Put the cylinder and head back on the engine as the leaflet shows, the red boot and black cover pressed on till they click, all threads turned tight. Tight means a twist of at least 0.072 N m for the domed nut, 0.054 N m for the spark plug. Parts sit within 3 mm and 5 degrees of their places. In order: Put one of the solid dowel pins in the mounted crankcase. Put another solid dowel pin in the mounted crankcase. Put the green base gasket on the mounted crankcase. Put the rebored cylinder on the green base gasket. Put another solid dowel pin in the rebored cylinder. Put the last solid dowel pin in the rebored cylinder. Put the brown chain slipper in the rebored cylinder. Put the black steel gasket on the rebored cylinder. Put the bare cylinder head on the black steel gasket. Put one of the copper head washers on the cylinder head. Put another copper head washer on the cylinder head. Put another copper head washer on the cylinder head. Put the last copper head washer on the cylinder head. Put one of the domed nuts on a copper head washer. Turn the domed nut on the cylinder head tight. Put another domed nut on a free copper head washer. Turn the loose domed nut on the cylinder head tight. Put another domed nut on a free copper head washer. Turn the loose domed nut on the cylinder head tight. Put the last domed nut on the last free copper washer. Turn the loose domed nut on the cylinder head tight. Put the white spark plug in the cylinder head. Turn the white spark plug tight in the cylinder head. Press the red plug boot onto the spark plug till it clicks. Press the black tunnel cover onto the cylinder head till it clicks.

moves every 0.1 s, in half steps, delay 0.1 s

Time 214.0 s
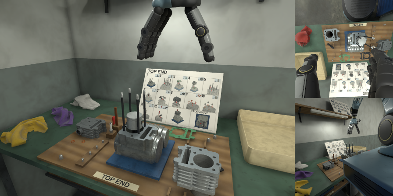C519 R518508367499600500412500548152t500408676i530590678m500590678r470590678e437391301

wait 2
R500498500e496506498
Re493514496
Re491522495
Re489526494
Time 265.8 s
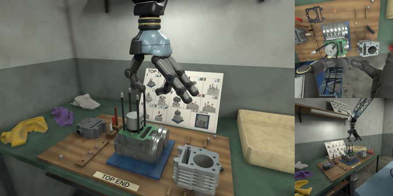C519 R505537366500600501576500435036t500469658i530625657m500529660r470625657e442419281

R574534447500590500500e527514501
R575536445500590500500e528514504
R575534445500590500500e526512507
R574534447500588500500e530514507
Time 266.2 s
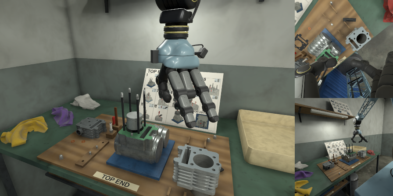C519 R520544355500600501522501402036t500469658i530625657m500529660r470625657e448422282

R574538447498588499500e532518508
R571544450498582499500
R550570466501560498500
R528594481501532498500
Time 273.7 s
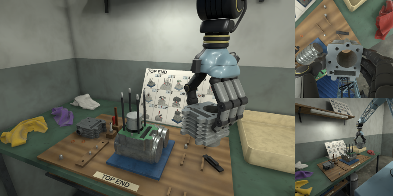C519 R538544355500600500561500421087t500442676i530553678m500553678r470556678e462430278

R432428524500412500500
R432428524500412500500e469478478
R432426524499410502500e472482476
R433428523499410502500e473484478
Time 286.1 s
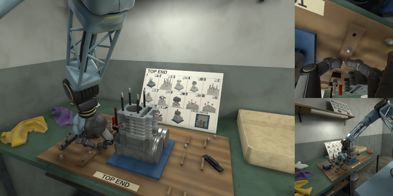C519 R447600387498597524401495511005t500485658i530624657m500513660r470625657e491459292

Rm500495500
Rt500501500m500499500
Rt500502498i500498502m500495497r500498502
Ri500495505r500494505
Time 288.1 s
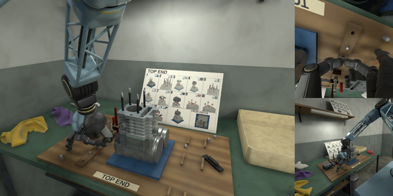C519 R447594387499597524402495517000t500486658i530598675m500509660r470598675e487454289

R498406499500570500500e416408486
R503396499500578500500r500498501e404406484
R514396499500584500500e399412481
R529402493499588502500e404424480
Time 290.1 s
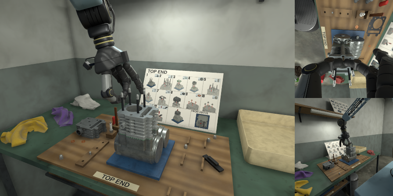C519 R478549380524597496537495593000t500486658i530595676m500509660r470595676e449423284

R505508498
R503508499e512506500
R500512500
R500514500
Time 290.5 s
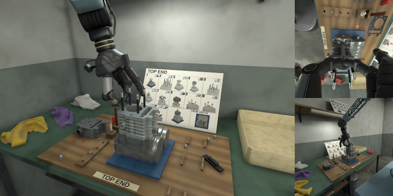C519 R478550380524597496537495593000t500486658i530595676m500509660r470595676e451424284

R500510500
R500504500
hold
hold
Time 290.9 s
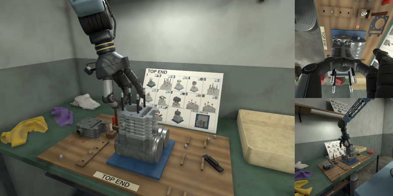C519 R479552380524597496537495593000t500486658i530595676m500509660r470595676e452424285

Rt500505497m500493496
R500500500t500501500m500499500
Rt500499500m500501500
hold
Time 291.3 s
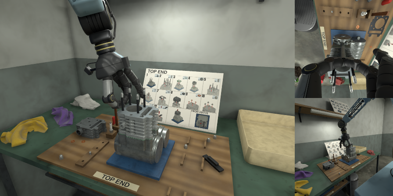C519 R478552380524597496537495593000t500486658i530595676m500510661r470595676e452424285

Rt500498500m500502500
Rt500498500m500502500
Rt500494500i500502499m500505500r500502499
Rt500493500i500514493m500506500r500515492
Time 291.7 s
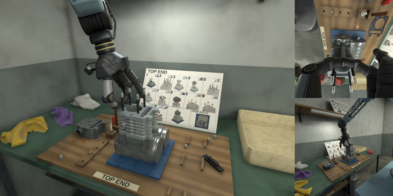C519 R478552380524597496537495593004t500484658i530595676m500512661r470595676e452424285

Rt500493500i500520489r500522487
Rm500502500r500522486
Ri500515489r500514490
Rt500499500i500511491r500509493
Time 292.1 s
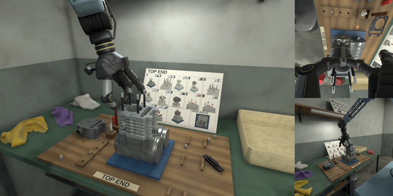C519 R478552380524597496537495593015t500478658i530614666m500517661r470618663e452424285

R498486499500496500500t500498500i500509493m500501500
R494466499502492501500t500499500r500503497
R479470500503478504500r500503497
R462502500501456507500t500501500e510502469
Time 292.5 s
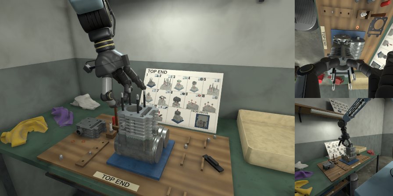C519 R478548380524597497533494594017t500477658i530625657m500517661r470622660e449422281

R441544500500436512500t500503500r500504496e542520473
R427574496499424515500e567536482
R415590497498418517500r500505496e586552497
R411598499496414516500e601568512
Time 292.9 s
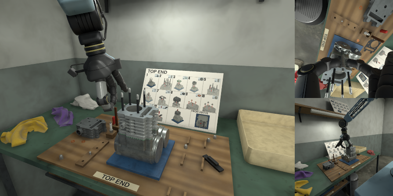C519 R465558379515599506488496599015t500479658i530624657m500517661r470621660e460429278

R414598499494414515500r500503497e604580527
R412596498491414513500e599588545
R428596499492426511500e585588558
R454596500493446508500e568580560
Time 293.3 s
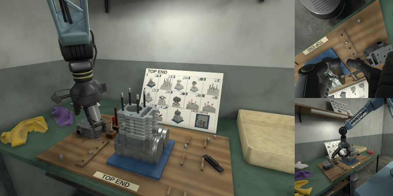C519 R446577379501600505433497574014t500480658i530624657m500517661r470625657e480445287

R482588499495470504500e547564551
R500572500499488502500
R505548498
hold
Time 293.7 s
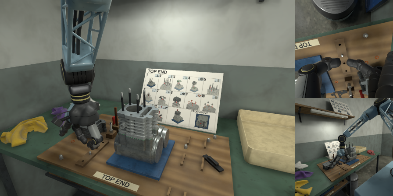C519 R443594379497600502420497560014t500480658i530624657m500517661r470625657e487455295

R501504498500500500500
hold
hold
R502510501
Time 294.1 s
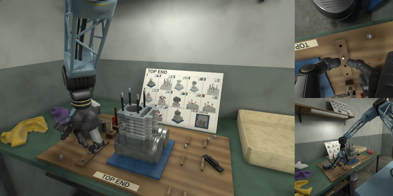C519 R443595379497600502420497560014t500480658i530624657m500517661r470625657e487456295

R502520501
R502524501
R502520501
hold
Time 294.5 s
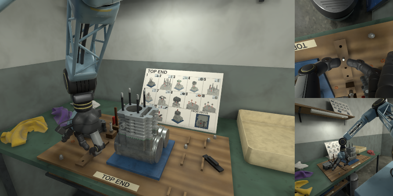C519 R444599379497600502420497560014t500480658i530624657m500517661r470625657e488458298

hold
R500500500
Rt500503500m500496499
Rt500505500m500494499
hold
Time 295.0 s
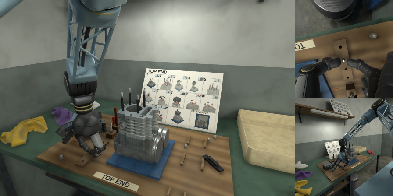C519 R444600379497600502420497560012t500481658i530624657m500516660r470625657e488458298

Rt500504500m500495500
Rt500504500m500495500
Rt500504500m500495500
Rt500501500m500499500
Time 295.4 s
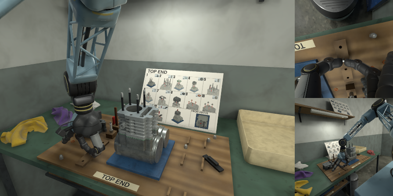C519 R444600379497600502420497560001t500485658i530624657m500510660r470625657e488458298

Rt500502498i500499501m500495497r500498502
Ri500497502r500494505
Rt500503498i500496503m500494497r500493506
Rt500504498i500496503r500493506
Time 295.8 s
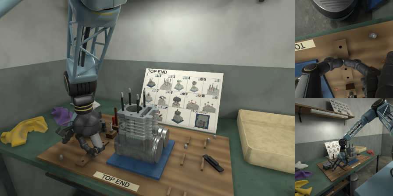C519 R444600379497600502420497560001t500485658i530622659m500509660r470622660e488458298

Ri500492506m500493497r500492506
Rt500505497i500492506m500492496
R500488500i500492506r500495503
R498468499t500506497i500492505m500491495r500494504e497490480
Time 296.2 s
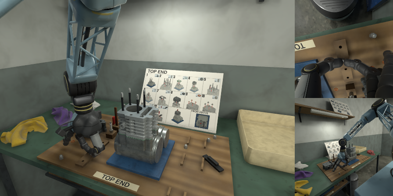C519 R444600379497600502420497560000t500486658i530614665m500509660r470613666e487457298

R491440500500498500500i500493505m500490495r500493504
R479416500499496502500t500507496i500494504m500489494r500493504
R475396500499492502500i500495503r500494503e472454455
R476380498500490500500t500508496i500496502m500488493r500495503e471454445
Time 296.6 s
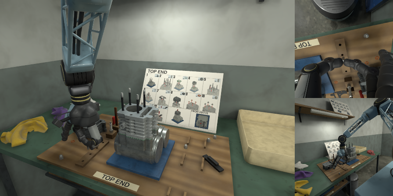C519 R441587379497600502419496558000t500486658i530606671m500509660r470605671e483450290

R499376490500488500500t500509495i500496502m500487492r500496503e479462429
R531380481500486500500i500495502m500486492r500496503e490476415
R568396471499488502500t500509494i500494503m500485491r500495502e503492403
R594414465499488502500e510506403
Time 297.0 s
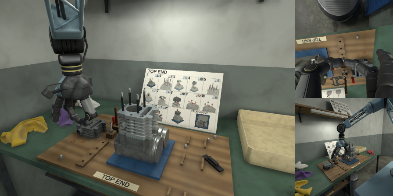C519 R443562376498600503414497551000t500486658i530600673m500509660r470601674e480444273

R608428461497488501500i500496502r500496501e513514409
R613434459498490499500e514518416
R613434459498490499500
R613434459498490499500i500498501r500499501
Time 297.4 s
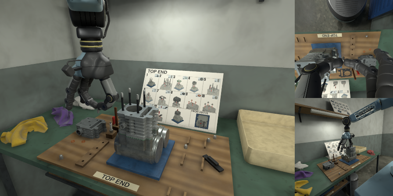C519 R465547369497600502410496544000t500486658i530596675m500509660r470596675e483447255

R604454468498490499500
R587492483498492499500e521528478
R561528497e528532499
R531546506
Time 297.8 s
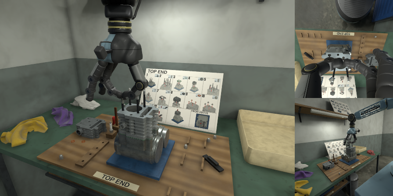C519 R484541364496600502407496538000t500486658i530595676m500509660r470595676e487452249

R509538505
R499520502
R500506500
hold
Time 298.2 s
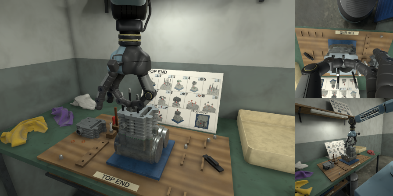C519 R486547364497600501407497538000t500486658i530595676m500509660r470595676e488454250

hold
R498502499
R497506496
R498508499
R499510502
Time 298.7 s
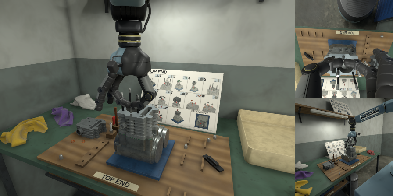C519 R486548364497600501407497538000t500486658i530595676m500509660r470595676e488454250

R501510503
R500508500
R500510500
R500514500
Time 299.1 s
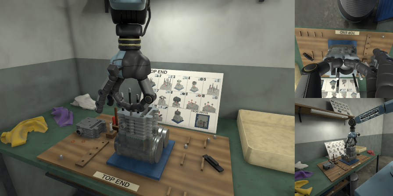C519 R486550364497600501407497538000t500486658i530595676m500509660r470595676e489455251

R500512500
hold
hold
hold
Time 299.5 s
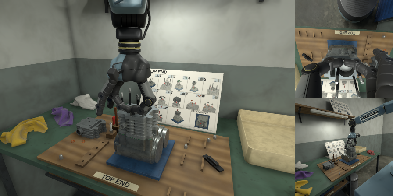C519 R486552364497600501407497538000t500486658i530595676m500509660r470595676e489455251

Rt500505497m500492496
Rt500499500m500499500
R500498500m500501500
hold
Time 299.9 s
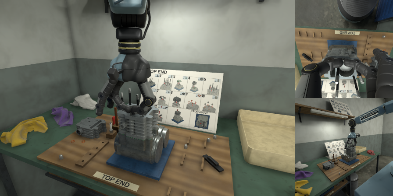C519 R486551364497600501407497538000t500485658i530595676m500509661r470595676e489455251

Rt500498500m500502500
Rt500497500i500509496m500504500r500508496
Rt500495500i500519490m500507500r500519490
Rt500497500i500522486r500520488
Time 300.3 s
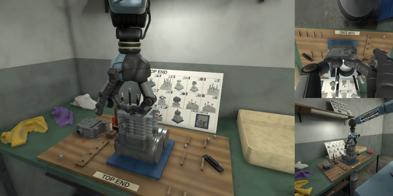C519 R486551364497600501407497538005t500483658i530599674m500512660r470599674e489455251

Ri500518487r500516489
Ri500512491r500506495
Ri500508494r500507495
hold
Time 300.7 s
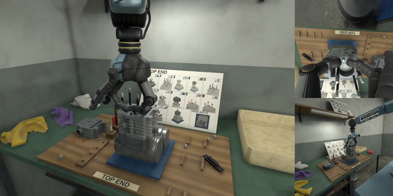C519 R486551364497600501407497538012t500481658i530622660m500517661r470614666e489455251

R500488500500498500500t500497500i500502498m500503500
R499468497500494500500r500507494
R496442491500484500500e493496480
R489422483500470500500i500503497e493500471
